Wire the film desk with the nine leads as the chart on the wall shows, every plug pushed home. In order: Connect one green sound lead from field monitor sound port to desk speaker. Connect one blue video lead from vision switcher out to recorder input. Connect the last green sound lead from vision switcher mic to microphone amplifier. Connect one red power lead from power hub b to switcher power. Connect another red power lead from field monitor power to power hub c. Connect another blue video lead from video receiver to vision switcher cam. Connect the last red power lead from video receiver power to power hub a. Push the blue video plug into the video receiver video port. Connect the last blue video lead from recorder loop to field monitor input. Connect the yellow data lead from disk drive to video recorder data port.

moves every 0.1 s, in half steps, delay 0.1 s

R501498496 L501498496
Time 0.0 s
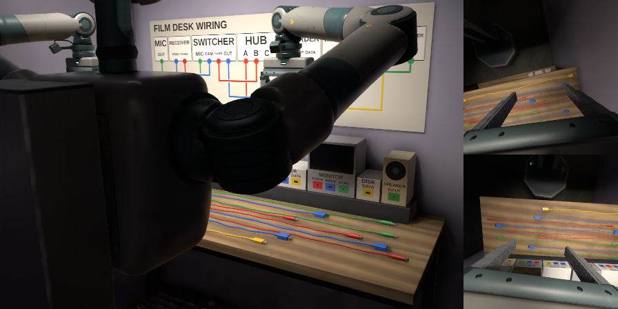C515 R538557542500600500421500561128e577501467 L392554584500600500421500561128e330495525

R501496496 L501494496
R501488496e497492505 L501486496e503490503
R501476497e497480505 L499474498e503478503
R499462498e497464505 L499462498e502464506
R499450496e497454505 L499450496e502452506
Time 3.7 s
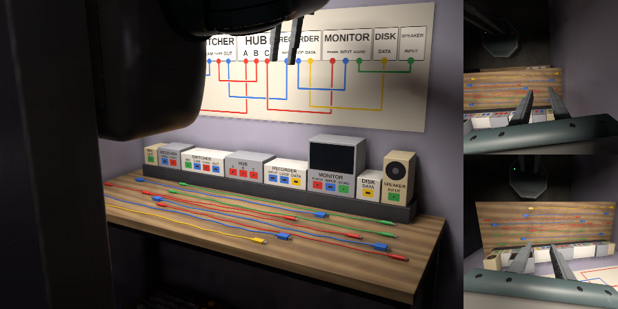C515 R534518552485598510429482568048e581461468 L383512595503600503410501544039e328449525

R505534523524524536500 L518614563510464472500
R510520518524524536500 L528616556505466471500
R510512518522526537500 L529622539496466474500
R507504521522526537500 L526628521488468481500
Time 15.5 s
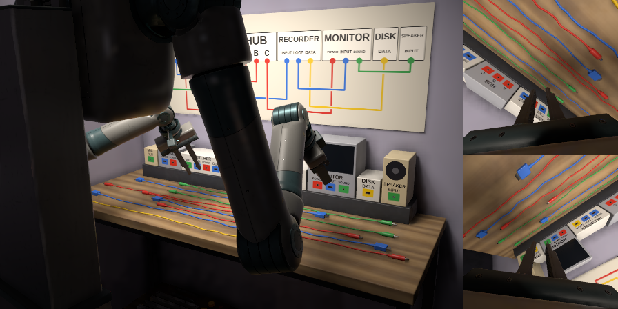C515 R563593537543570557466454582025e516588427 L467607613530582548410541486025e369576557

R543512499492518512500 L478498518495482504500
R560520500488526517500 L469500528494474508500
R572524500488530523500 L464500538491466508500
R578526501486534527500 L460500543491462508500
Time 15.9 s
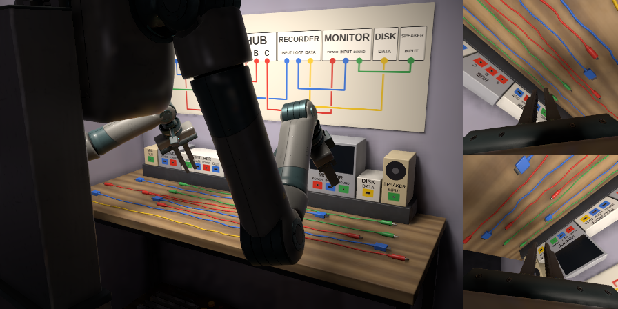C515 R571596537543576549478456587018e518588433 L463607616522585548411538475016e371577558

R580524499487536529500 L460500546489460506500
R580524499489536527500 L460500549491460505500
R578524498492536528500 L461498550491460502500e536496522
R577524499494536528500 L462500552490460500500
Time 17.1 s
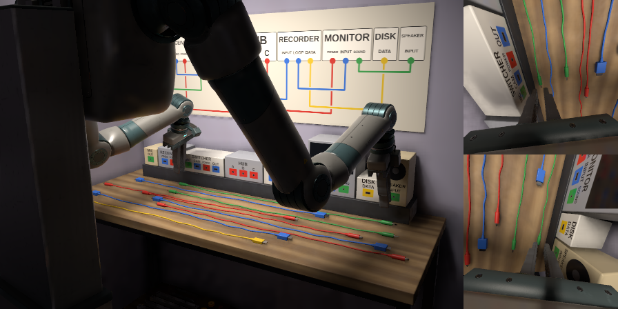C515 R608616540519595523548471582018e536575466 L450617643488594532444520420016e394575567

R506530508 L504524505
hold
R499502498
hold
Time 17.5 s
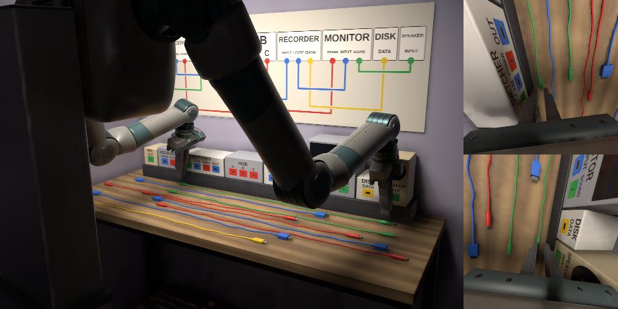C515 R609621542518596523552471581018e536573468 L451622645485595527445515418016e399573569

hold
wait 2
R500510500500502500500 L506508498497500503500
R498522501500504500500 L510518497494500505500
R497532503500504500500 L513530494494502505500
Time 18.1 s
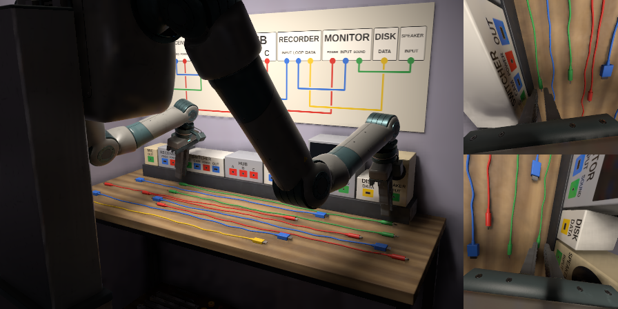C515 R609622542519596523552471581018e536574468 L451622645485595527445515418016e399573569

R498534501500504500500 L512534495495502504500
R497532500 L507532496
R499524498 L503526497498500501500e508498504
R497516497 L499516496
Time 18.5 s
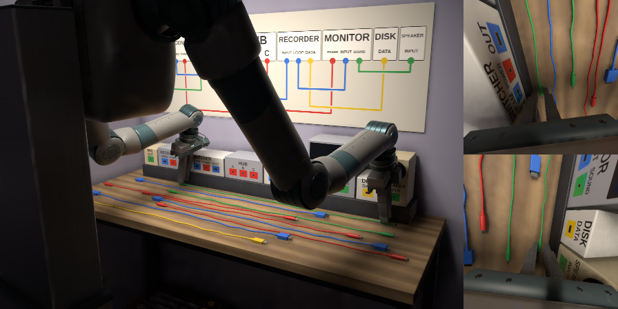C515 R609628542519596522554471579018e535574469 L453628644483595524444511418016e403573570

hold
L499500498
hold
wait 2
R499500498500500500482 L499498498500500500484
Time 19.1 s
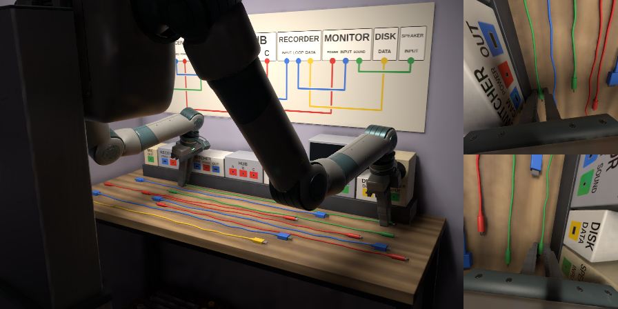C515 R609630542519596522554471579018e534574469 L453630644482595524444510418016e403573570

hold
hold
hold
R499496498 L500496497502500499500
R497482497 L499482496503500497500
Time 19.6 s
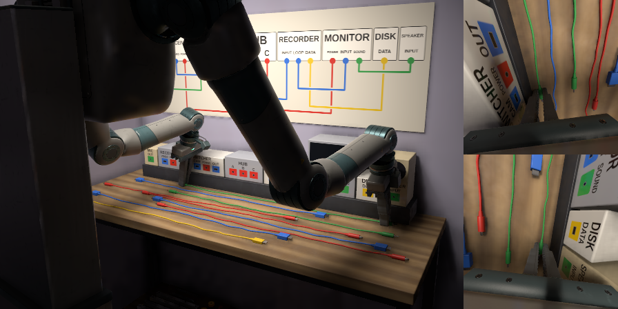C515 R609630542519596522554471579011e534575469 L453630644482596524444510418010e403573570

R493462495 L498462491506500495500
R488434492502500499500 L499432486514500491500
R484414487502498499500 L504412476517502489500
R484412484502490499500 L524412457517510489500
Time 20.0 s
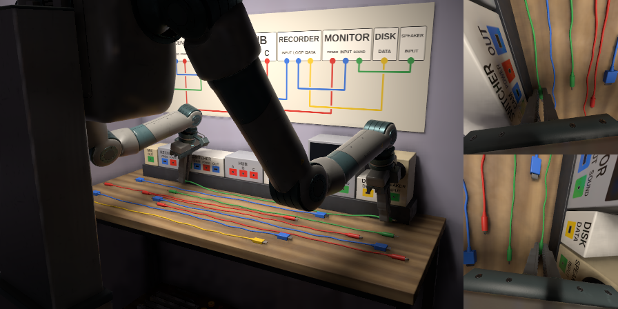C515 R608625542519596522554471579011e534575468 L453625643485595527445515418010e400574569

R485424481500480500500 L550422438512520490500e493510482
R488444482498470501500 L577444421509528492500e510510481
R493460482498464501500 L595458411506534495500e523510481
R494472484497460503500 L604472407505538496500e535512479
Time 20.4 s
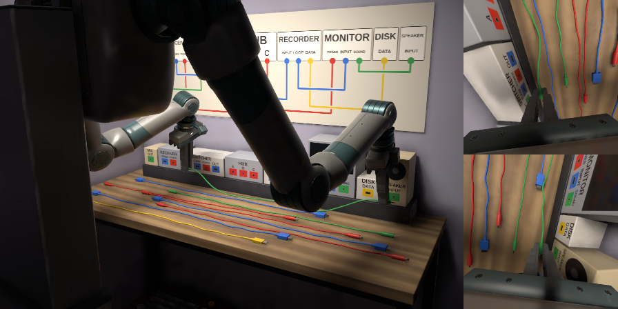C515 R605612539518595524546470584011e536575466 L460611634494593536439525425010e397576565

R494476484497460503500 L607476407502540496500e540510480
R494480487497460503500 L610482410502540496500e546508483
R495484488494460502500 L614484412502540496500e551504484
R498488491493458501500 L615490413502540496500e555502486
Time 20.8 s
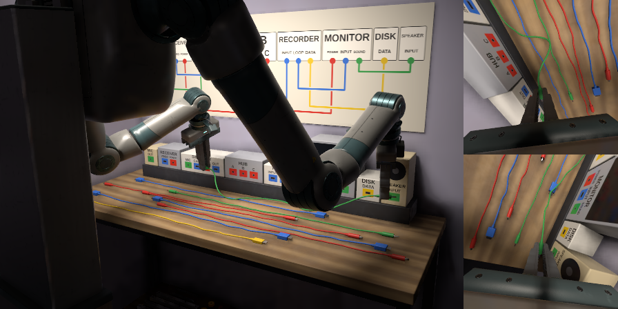C515 R605608537511596526525472593011e541573463 L478607619505592539424528442010e403578561

R499492493491458502500 L618492416502540496500e558500486
R499496493491458502500 L617496419501540494500e560498487
R499496493490460500500 L617496419501540494500e562496488
R499496493490460500500 L619496421499540496500e565492488
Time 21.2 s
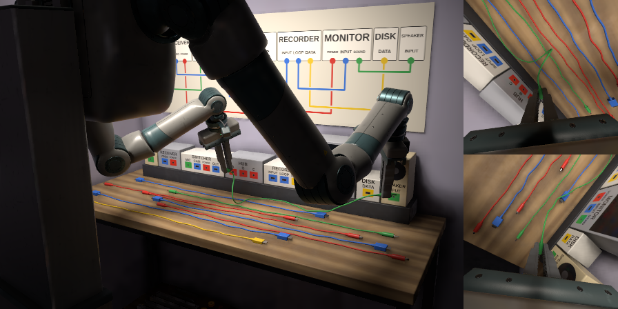C515 R605606536504597523502477597011e547570461 L498606605515591538413530461010e412579558

R501496494489460499500 L617498419500540497500e568490488
R502496496490458498500 L619498421500540497500e569486490
R499498496490458498500 L617498419499542496500
R501498494490460498500 L619498421499542496500
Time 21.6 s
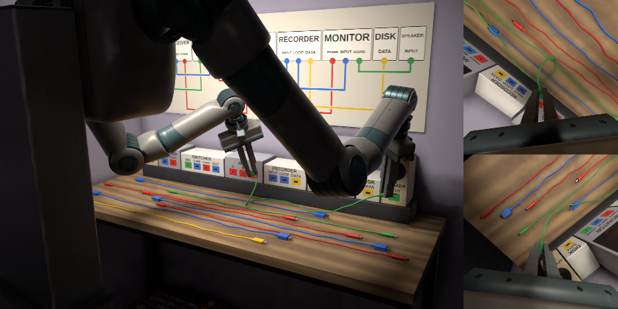C515 R605606535499598517478483596011e552566461 L519606591525591533407532483010e424577556

R499496496492460496500 L617498419499540496500
R499496496491460495500 L617496419499540496500
R499496496491458495500 L616496420499540496500e575470488
R501496494491458495500 L616496420501540494500e576466489
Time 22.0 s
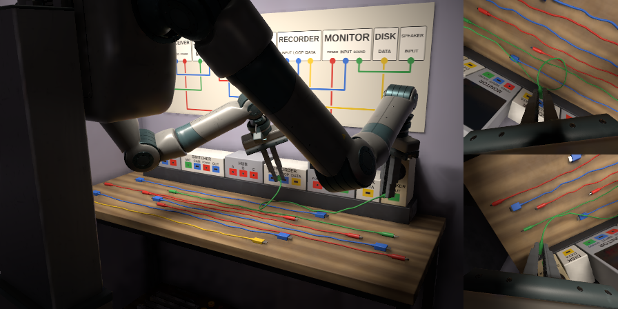C515 R605606534498599512455489589011e556562461 L539606577533591526406533505010e437574553

R499496496492460494500 L616498420499540496500e578462488
R499498496492460494500 L617496422498540494500e583458484
R500498497494460492500 L614498425498540494500e584454483
R506510508495460494500 L604510443499540496500
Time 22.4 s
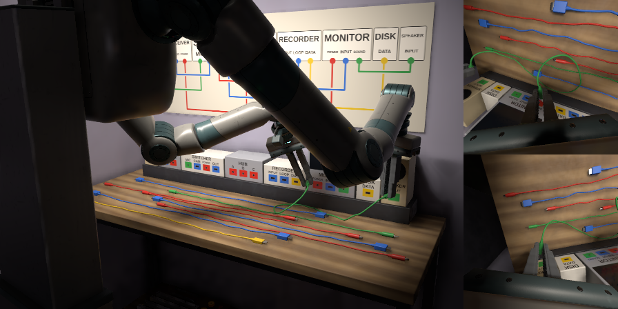C515 R606606534499600506435495576011e560560461 L560606564540590517410535527010e450568550

R512524518496460495500 L590522468499538496500
R515532524497468497500 L563530495497532497500
R514530527497478497500 L537530511499524498500
R508518519500488497500 L514522514
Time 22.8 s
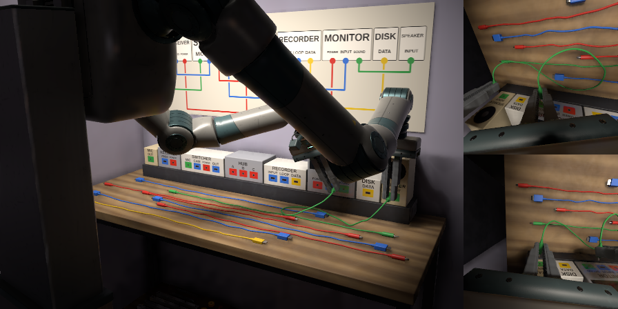C515 R608610536501600503419499559011e562557463 L576609556544590507419536546010e462560549

hold
R498498501
L497498500
hold
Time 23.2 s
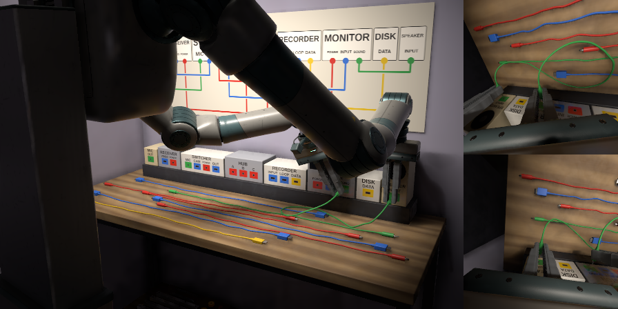C515 R609613538502600503416500554011e562556465 L578612558545589504422537551010e463558549

R497498500
hold
hold
R496496501 L494496502
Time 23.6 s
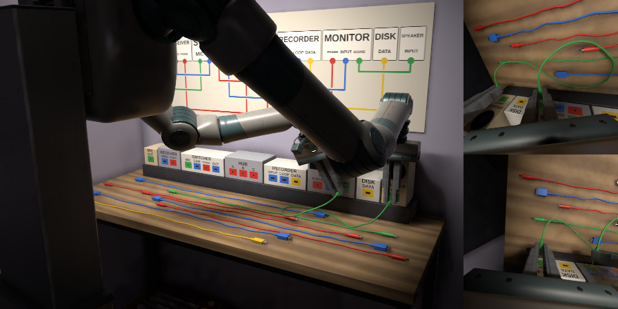C515 R610613538502600503416500555011e562556465 L579613558544589504422537551010e463558549

R494496502
L494498502
R496498501
hold
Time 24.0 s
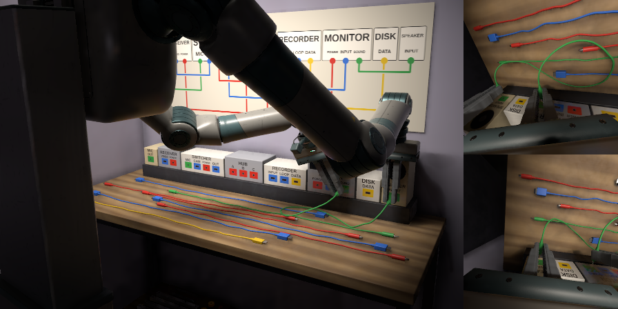C515 R609613539502600503416500555011e562556465 L578612558545589504422537550010e463558550

hold
hold
R501496504 L502496506
R506496511 L507496512499500498500
R511496517497498500500 L511496517
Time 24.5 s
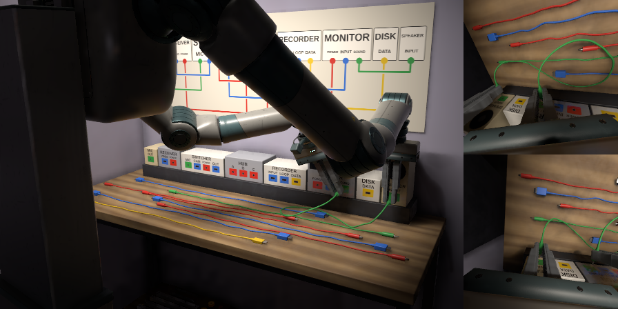C515 R609613539502600503416500555011e562556465 L579613559544589504422537550010e463558550

R511496520 L511498520
R511496520 L511496520
R508496519502500499500 L511496520
R513498525 L511498522
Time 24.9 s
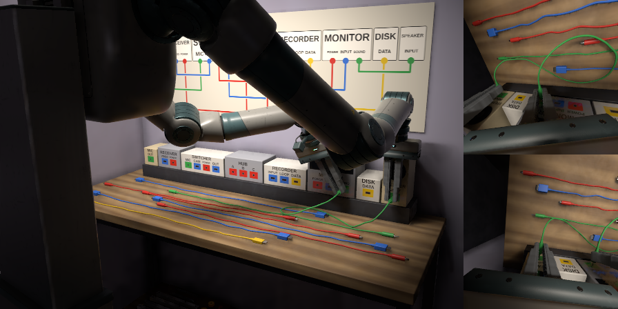C515 R611612541501600501416500554011e563552470 L581612562545589503422537550010e465556551

R516500526 L513498525
R515500524 L514498527
R516500526 L516498529
R513500523
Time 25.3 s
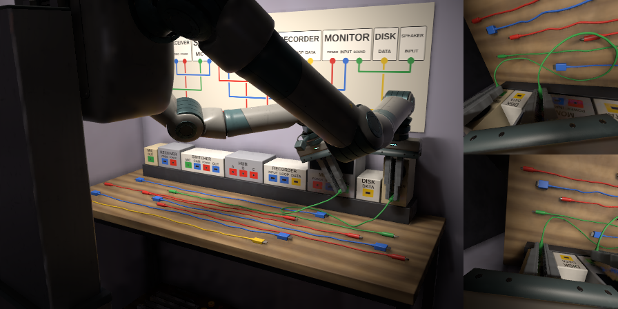C515 R613612544501600501416500554011e563549474 L582612564544590502422537550010e468553551

R510500518
R506500511 L505498512
R500500503 L501498504
R498500501 L500498503
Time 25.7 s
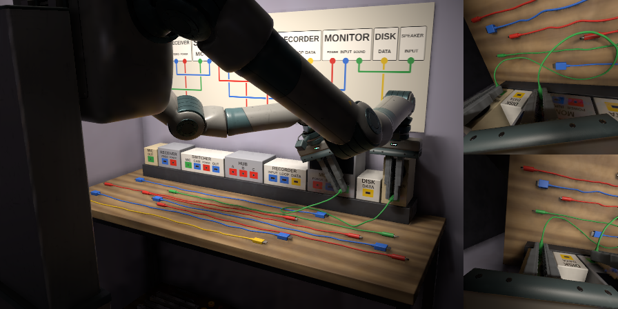C515 R613612544500600501416500554011e563548475 L582612564544590502422537550010e469552551

hold
R500498503
L499498506
hold
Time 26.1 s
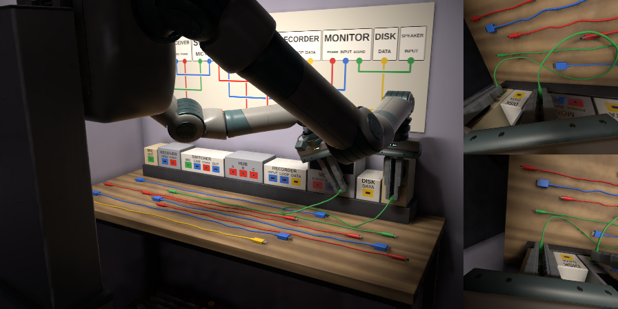C515 R613612544501600502416500554011e563550473 L582612564544590503422537550010e468553551

hold
R501498504502500499518 L499498506502500499519
hold
hold
hold
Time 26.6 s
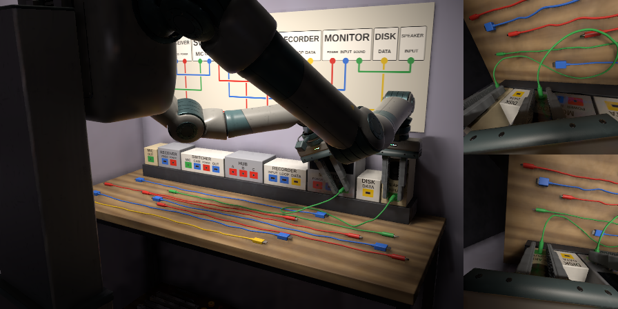C515 R613613545502600502416500554029e563550473 L583613565545589503422537550029e467553551

R495492497 L490488498
R495484497 L483472496
R493470498500502500500 L463462505501496502500
R487456497501506502500 L431460517501490502500
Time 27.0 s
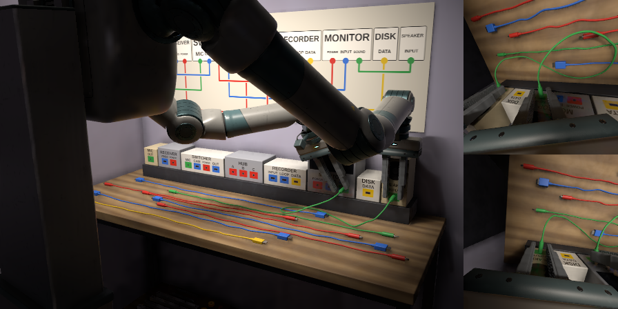C515 R613611544502600503416500554029e563550472 L581610564545589504422537550029e466554552

R476454496504514502500 L402468532503482503500e425542535
R461466493507522502500 L378482541503476503500
R451482491508528504500 L368492547502474506500
R448494491509530505500 L364500549502472506500
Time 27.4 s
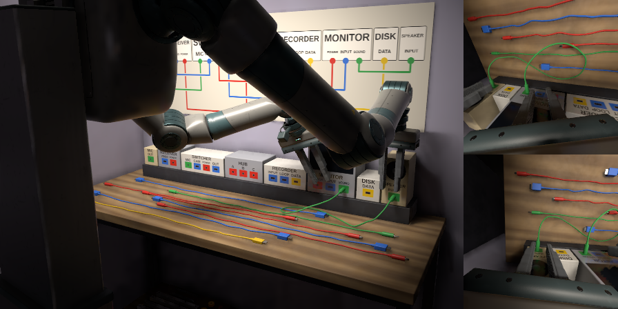C515 R609605544501600505421498561029e563552470 L565606570543590510417535543029e455561557

R448500491509532505500 L364502552501472507500
R448502491510532502500 L364502552501470507500
R450502492510532502500 L364502552501470507500e408530521
R451500494510532502500 L363502553501470507500
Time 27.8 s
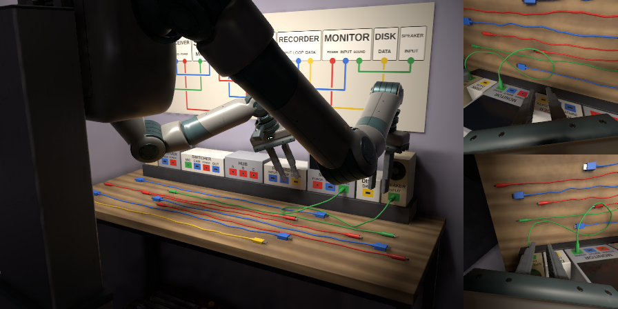C515 R601605542501599511434492575029e558560466 L543606579538591517410532528029e438569560

R451500497510532502500 L361502552502472509500
R452500498508532501500 L361502552502472509500
R453502500510532500500 L364502552501472507500
R456502503510532500500e461532490 L365502554501470507500e411512514
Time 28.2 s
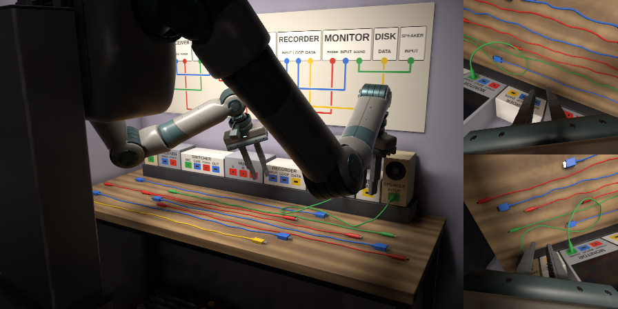C515 R593605542503599516449487585029e550567462 L520606588531592524405528513029e422574563

R457502504509532498500 L367502555499470506500e411506514
R460500505509534498500 L366502558499470506500e411504514
R459500507509534498500 L367502562501470504500e410500510
R459502510509532498500 L371502567500470503500e411498511
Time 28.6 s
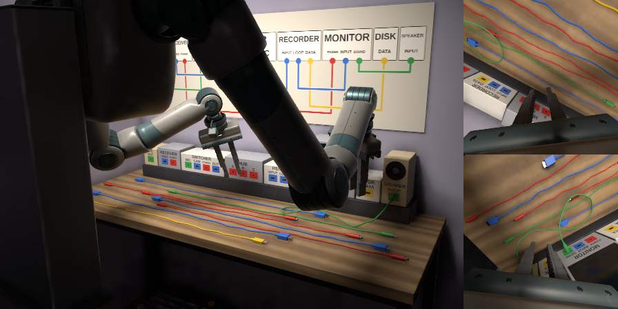C515 R586606543507598521467483593029e543572460 L498607598524593528403526496029e406576565

R461502509507532496500 L375500572501470502500e412494510
R462502510507532496500 L378500575500470500500e414492509
R463502512505534496500 L379500576502470499500e414488506
R466500515505534496500 L380500575502472499500
